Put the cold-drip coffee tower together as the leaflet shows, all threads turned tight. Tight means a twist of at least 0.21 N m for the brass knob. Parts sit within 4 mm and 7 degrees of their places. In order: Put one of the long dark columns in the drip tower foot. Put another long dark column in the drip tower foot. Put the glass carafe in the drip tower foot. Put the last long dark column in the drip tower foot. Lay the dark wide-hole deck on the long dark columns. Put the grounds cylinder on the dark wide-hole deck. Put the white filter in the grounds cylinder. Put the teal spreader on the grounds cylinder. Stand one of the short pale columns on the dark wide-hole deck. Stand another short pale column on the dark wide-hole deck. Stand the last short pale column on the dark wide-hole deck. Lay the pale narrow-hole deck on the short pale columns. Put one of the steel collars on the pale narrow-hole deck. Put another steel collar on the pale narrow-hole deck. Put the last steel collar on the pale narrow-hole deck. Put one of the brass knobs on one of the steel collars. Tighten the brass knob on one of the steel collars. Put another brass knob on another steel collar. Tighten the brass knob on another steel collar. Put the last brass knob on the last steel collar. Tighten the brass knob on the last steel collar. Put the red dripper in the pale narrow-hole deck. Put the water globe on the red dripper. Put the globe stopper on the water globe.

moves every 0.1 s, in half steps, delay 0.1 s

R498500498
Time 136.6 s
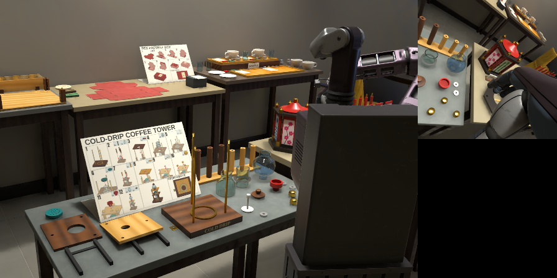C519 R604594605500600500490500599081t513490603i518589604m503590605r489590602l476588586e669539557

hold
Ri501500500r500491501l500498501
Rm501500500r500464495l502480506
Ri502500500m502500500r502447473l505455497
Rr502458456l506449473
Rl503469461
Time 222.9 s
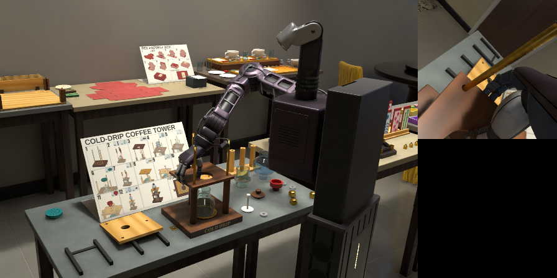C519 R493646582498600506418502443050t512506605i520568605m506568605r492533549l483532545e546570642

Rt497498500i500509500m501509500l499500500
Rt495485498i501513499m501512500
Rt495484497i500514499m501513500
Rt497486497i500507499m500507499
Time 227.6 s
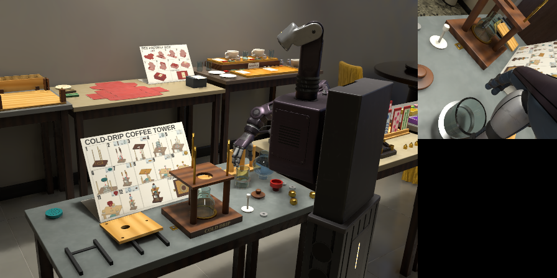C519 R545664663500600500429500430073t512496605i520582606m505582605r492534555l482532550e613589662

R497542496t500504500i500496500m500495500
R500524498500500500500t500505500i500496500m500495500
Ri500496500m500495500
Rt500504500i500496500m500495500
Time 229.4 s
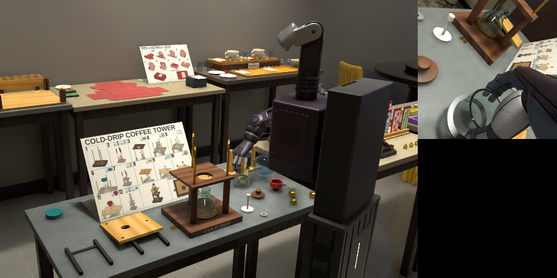C519 R545666663500600500429500430049t513508604i520570605m505569605r492534551l483533546e613588661

R478386455500496500500r500500498l500500498e517452495
R469390439500496500500
R459400422500494498500
R451408411500494498500t500516499i500493500r499501498l500501499
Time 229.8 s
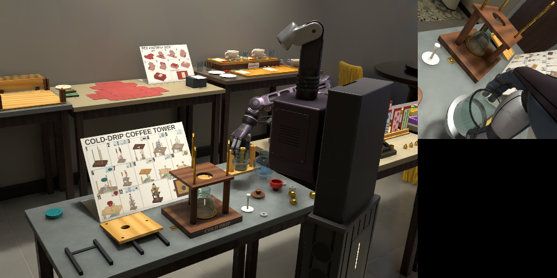C519 R541647655500600500430500428049t513508604i520570605m505569605r492534549l482533544e616581661

R448422404500494500500e460458503
R445432398498494500500e443454502
R444442394498492500500e433454500
R440448391498492500500e420454496
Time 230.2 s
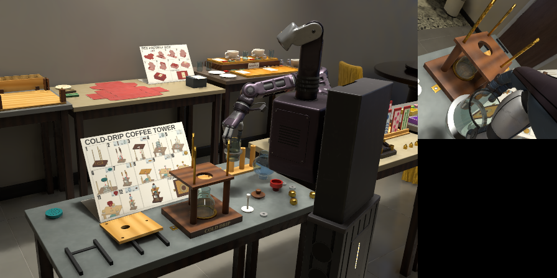C519 R529629634500600500434501425049t513508605i520570606m505569605r491535547l482534543e604570661

R439454387500492500500e409452490
R439462385500492500500e403452483
R439470385498492502500e398454474
R439480387498492502500e396458464
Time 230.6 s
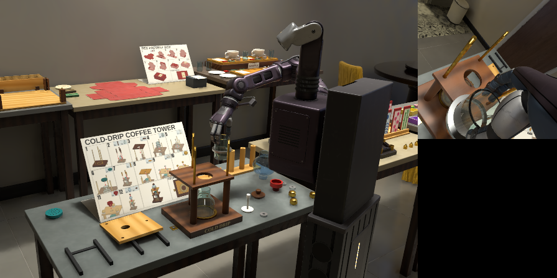C519 R517621612501600501439501421049t513508605i520570606m505569605r491535547l482534543e584560658

R445494398498494500500e399468459
R454510415500494500500
R467522441
R484532468
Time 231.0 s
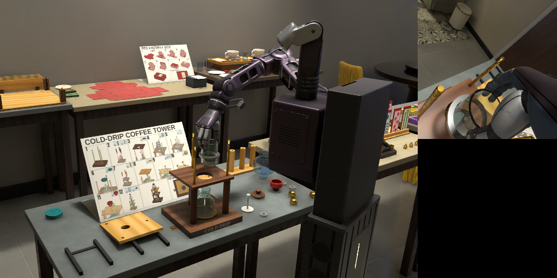C519 R507620594501600500442501419049t513508605i520570606m505569605r491535547l482534543e569555652

R496528491
R500516498
hold
hold
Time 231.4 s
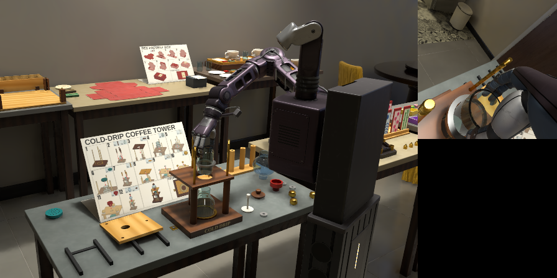C519 R505625591500600500442500418049t513508605i520570606m505569605r491535547l482534543e564556650

hold
R502500498
R502504498
R500510498
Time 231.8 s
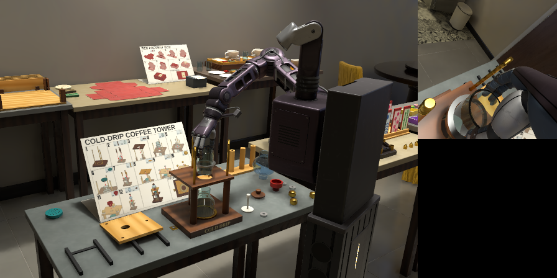C519 R505626591500600500442500418049t513508605i520570606m505569605r491535547l482534543e564556650

R500512498
R500510498
R500510498
R500510498
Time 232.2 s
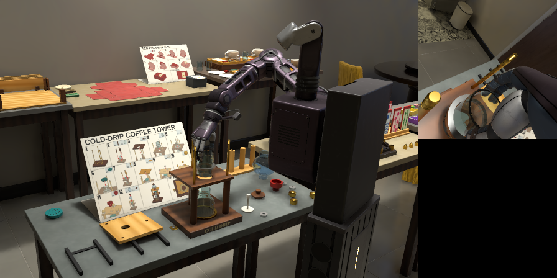C519 R505628591500600500442500418049t513508605i520570606m505569605r491535547l482534543e563558650

R499510496
R501510496
R502512498e495500497
R500512498e495502497
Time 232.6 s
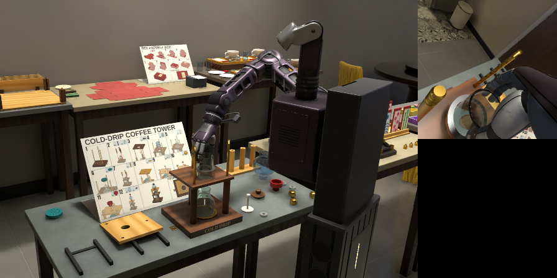C519 R505631591500600500442500418049t513508605i520570606m505569605r491535547l482534543e562559650

R499510496e496504499
R499510496e496504501
R502510498e496504499
R500512498e496504499
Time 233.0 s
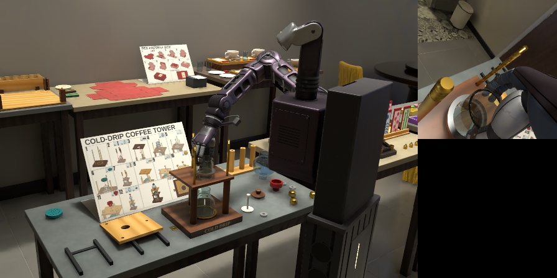C519 R505633591500600500442500418049t513508605i520570606m505569605r491535547l482534543e561559650

R500510498e496504499
R500510498e496504499
R502510498e496504499
R502508498e496504499
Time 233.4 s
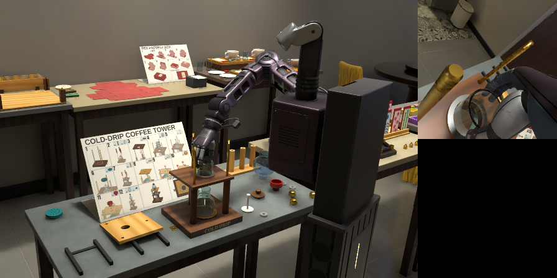C519 R505636591500600500442500418049t513508605i520570606m505569605r491535547l482534543e560560649

Re498500498
R499500496
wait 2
R500500498t500512499i499495500m500494499r500501500l500501500
R500500498500502500500t500504500i500498500m500498500
R500500498500504500500t500499500i500501500m500501500r500499500l500499500
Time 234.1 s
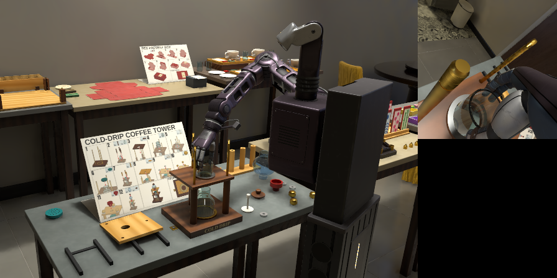C519 R505636591500600500442500418050t513507605i520570606m505570605r491535547l482535543e560560649

R500500498500504500500t500497500i500503500m500503500r500499500l500499500
R500500498500504500500t500495500i500505500m500505500
R500498498t500487500i500512500m500513500r500500503l500500502
R502484498500502500500t500490500l501499503
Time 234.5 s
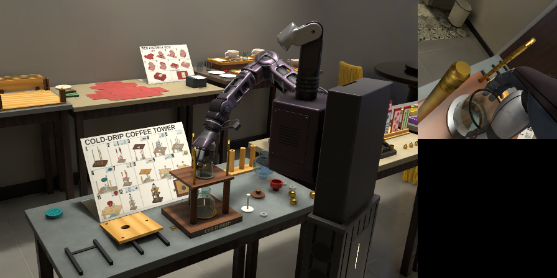C519 R505636591500600500440500420059t513503605i520574606m505574605r491534548l481534543e560559649

R502468498t500495500r500501504l501499505
R500462498r500500504
R499466496t500501500r500499504l500500503
R500480498
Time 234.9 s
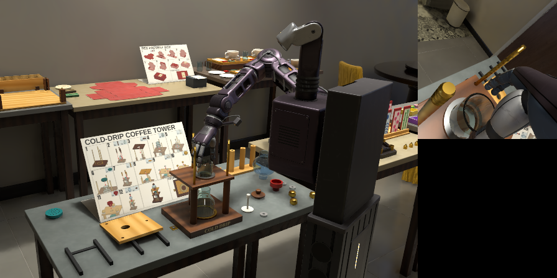C519 R505631591500600500440500420076t513495605i520583606m505584605r492534553l482533548e563557649

Rr500500502l500500502
hold
hold
R502470498t500511500i500489500m500488500e510486498
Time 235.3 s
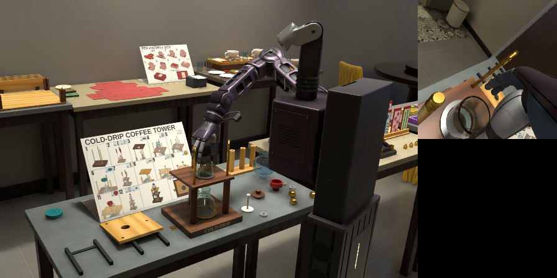C519 R505629591500600500439500420076t513495605i520583606m505584605r492534555l482533550e563557649

R506438501500496500500e527478503
R528406509500484500500t500510500i500490500m500489500
R555396523498472500500t500509500i500490500m500489500
R584410538494458501500t500509500i500491500m500495500
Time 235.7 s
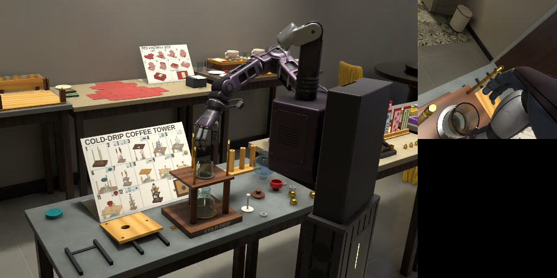C519 R511613593500600500447500415049t513508605i520570606m505570606r492534556l482533550e573554653

R606442548492446501500t500503500i500496500m500495500e597544543
R617484554492438501500t500502500i500498500m500497500e594556538
R617524554494438501500t500501499i499498499m500498499e587562529
R600568545494446499500t500507499i499495499m500496499r500500499l500500499e569566522
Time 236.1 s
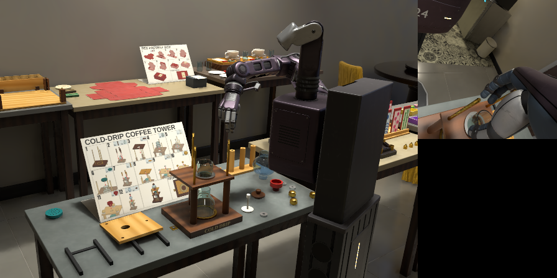C519 R533608604499600494484494401039t513513605i520564606m505564605r492534556l482533550e592565660

R580600536496456499500t500502500i500498500m500498500r500499500e552566515
R555622525498470498500i500501500m500500501l501500500e535568512
R535634514500482498500e514566508
R517638505500492500500t500499500i500502500m500501500e494562503
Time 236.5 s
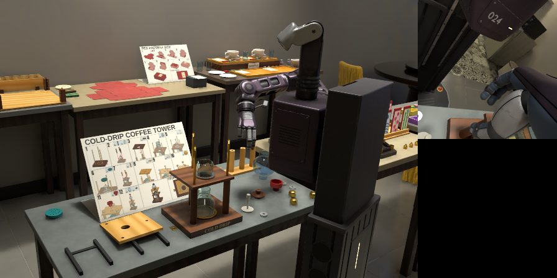C519 R545627609500600491506491401035t513515605i520562605m505563606r492533555l482533550e599575663

R506636501r500501500
R500624498
R500610498
R500584498e481540495
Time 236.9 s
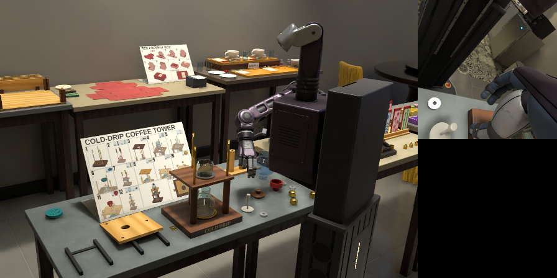C519 R546657610501600491508491401036t512515605i520564605m505564605r492534556l483533550e596591663

R500558498e485522497
R500530498e489508498
Re502506500
hold
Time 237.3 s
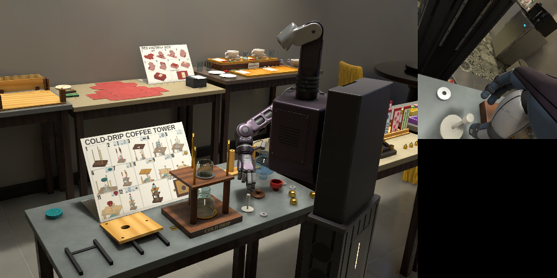C519 R546665610500600492508492401036t512515605i520564605m505564605r492534556l483533550e594594663

hold
hold
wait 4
R500516498t500506500i500495500m500495500
R500534498
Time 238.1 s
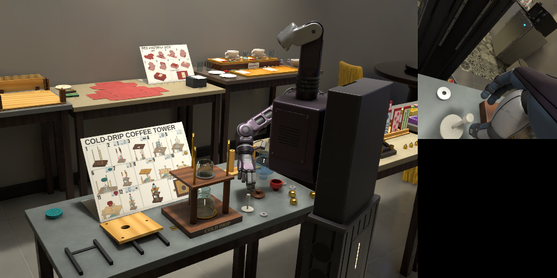C519 R546665610500600492508492401036t512515605i520564605m505563605r492534556l483533550e594595662

R500540498i500495500m500495500
R500532498t500505500i500495500m500495500
R500518498t500505500i500495500m500495500
Rt500505500i500495500m500495500
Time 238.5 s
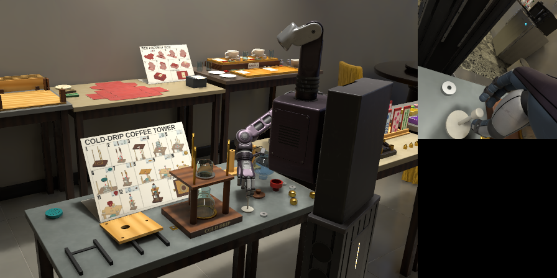C519 R546672610501600491508491401022t513522605i520557605m505556605r492534556l483533550e593599662

Rt500505500i500495500m500495500
Rt500505500i500495500m500495500
Rt500505500i500495500m500495500
R500500498t500506500i500495500m500495500
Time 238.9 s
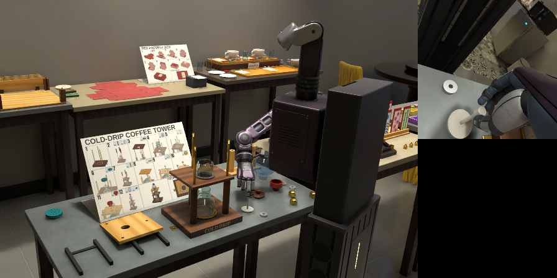C519 R546672610500600492508492401010t513528605i520551606m505550605r492534556l483533550e593599662

Rt500501500i500494500m500494500
Rt500505498i500498499m500498499
Rt501510496i499497498m500497497r500500498l500500498
Rt501513496
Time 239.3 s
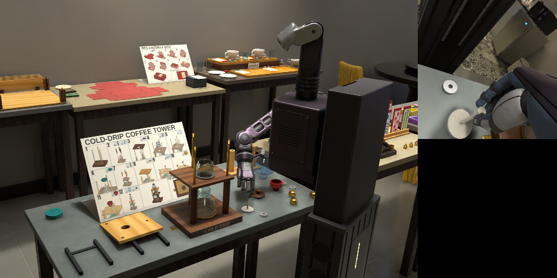C519 R546672610500600492508492401007t513527605i520547606m505547606r492534556l483533550e593599662

Ri499496499m500496498r500500497
Rt501510497i499495498m500495498l501500498
Ri499494498r500500498
R500484498
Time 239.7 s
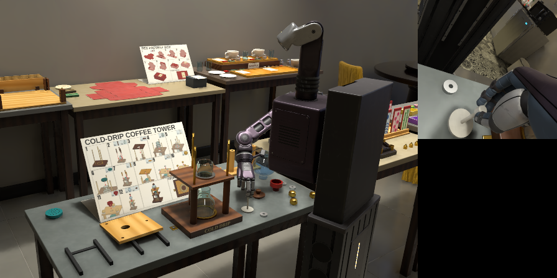C519 R546672610500600492508492401006t513530604i520549605m506549605r492534553l483533547e593599662

R500460498r500500498l500500498
R498428498e511458506
R494400499e516444507
R484382501500504498500r500500498l500500498e513440506
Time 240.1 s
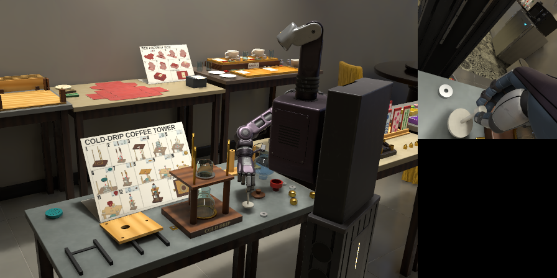C519 R546662610500600492508492401006t513530604i521549605m506549605r492534551l482533545e595591663

R472378505500508498500e505446503
R456382506500512498500e492448499
R440386505500516500500r500501499l500501499e479446498
R427394501500520500500e467450496
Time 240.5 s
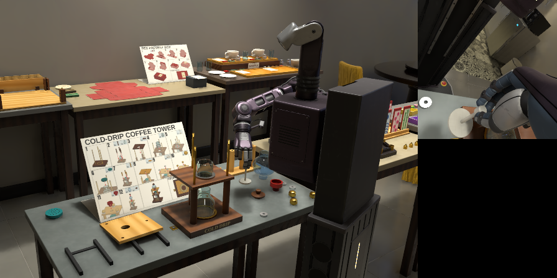C519 R539638611500600492502492400006t513530604i521549605m506549605r492534549l482533544e594580663

R415402493500526500500e454452492
R411412478498530500500t501509497r499501499l500501500e443450486
R408420462498532500500
R413434445500534500500
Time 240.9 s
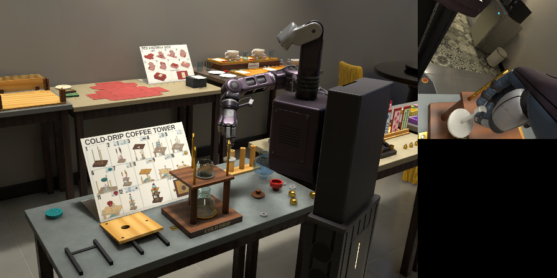C519 R522618609499600491483491402006t513530604i521549605m506549605r492535548l482534543e583570660

R422448429500534500500
R437470424500530500500e442456470
R455494431500524500500e452464472
R473518452500514502500e468482481
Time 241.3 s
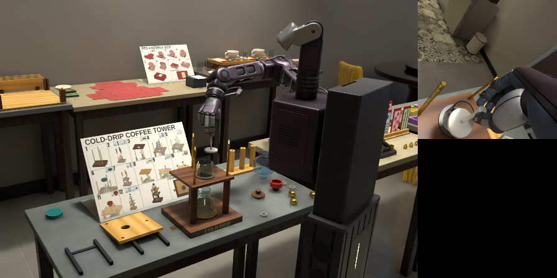C519 R509609597498600492464492407006t513530604i520549605m506548605r491535548l482535543e572563656

R489532474500508502500
R498530490
hold
R500504498
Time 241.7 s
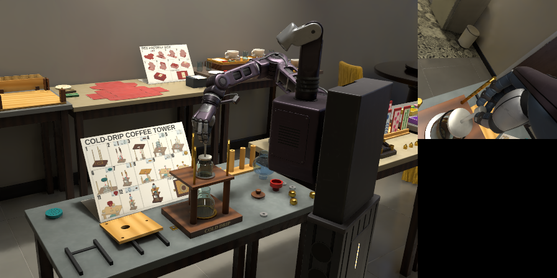C519 R505614591497600492457492410006t513530604i520549605m506548605r491535548l482535543e568561653

hold
hold
hold
R502504498
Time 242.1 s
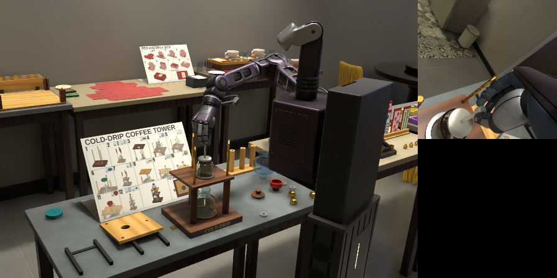C519 R505615591497600492457492410006t513530604i520549605m506548605r491535548l482535543e567561653

R504508497
R504510497
R502510498
R500512498
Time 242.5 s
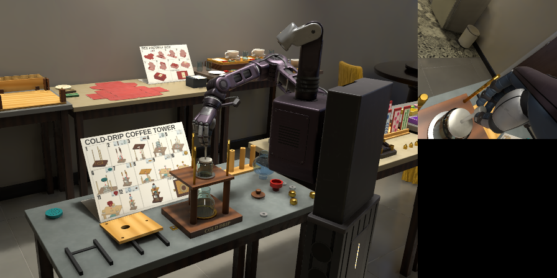C519 R506617591497600492457492410006t513530604i520549605m506548605r491535548l482535543e568562654

R500512498
R499512496
R499512496
R499512496
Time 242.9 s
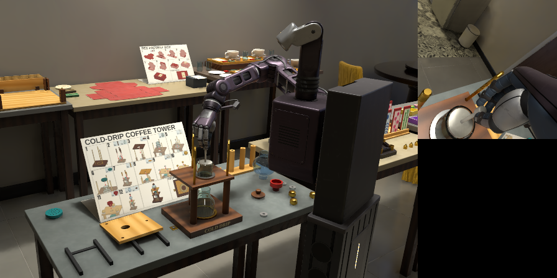C519 R505619591497600492457492410006t513530604i520549605m506548605r491535548l482535543e567563654

R500512498
R500512498
R500512498
R501512496
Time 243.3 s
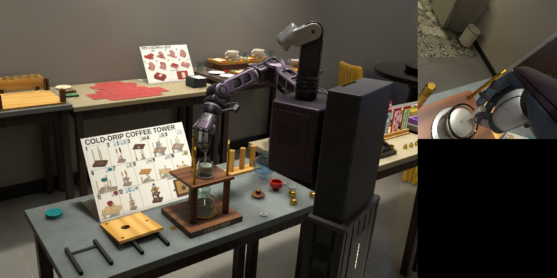C519 R505622591497600492457492410006t513530604i520549605m506548605r491535548l482535543e567565654

R501512496
R499510496
R500510498
R500512498
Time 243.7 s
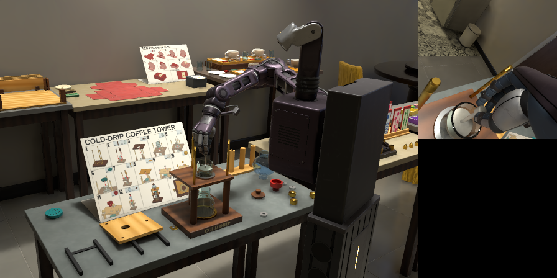C519 R505624591497600492458492410006t513530604i520549605m506548605r491535548l482535543e566566654

R500512498e498502500
R499512496e496500499
R499510496e496504499
R501512496e498506500
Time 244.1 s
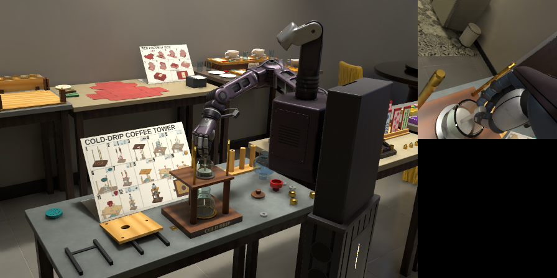C519 R505627591497600492458492410006t513530604i520549605m506548605r491535548l482535543e565567654

R500512498e498506500
R500512498e498506500
R500512498e498506500
R500510498e498506500
